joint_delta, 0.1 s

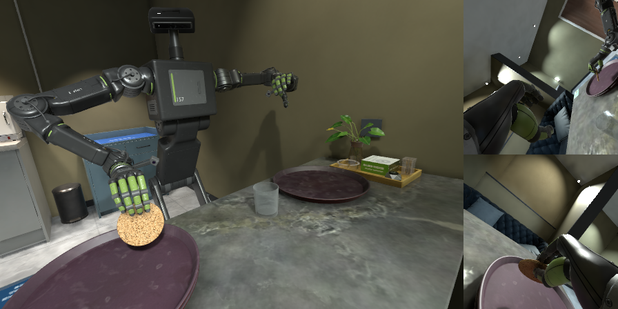R joints 21 75 -70 115 -52 -53 125, 461 -347 128, 68 -3 -73, 73 -4 68, 2, tips 15 37 124, 20 53 126, 4 54 124, -13 54 121, -27 52 109. L joints 110 84 -120 119 3 25 59, 442 196 355, 54 -53 -65, -9 73 -68, 55, tips 15 -12 125, 21 -81 126, 4 -82 125, -13 -82 122, -28 -85 109. Torso joints 454. Camera 963 -451 363, -77 59 -25, 62 78 -8

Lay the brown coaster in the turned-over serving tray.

R529503505431517537534498t501510497i500491497m500498499r500499499l500499500 L500500500500500500501499t500501500i500500500m500500500r500501500l500500500
